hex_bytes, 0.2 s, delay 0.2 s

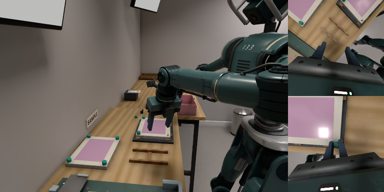R 142 424 1031, -30 95 -4, -13 0 99, 17. L 54 300 635, -12 94 32, 93 -1 36, 62. Base. Camera 482, 0 28 96, 100 0 0

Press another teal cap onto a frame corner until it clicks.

8047FF7F7800800800FFF8008008008008008006F6800800800
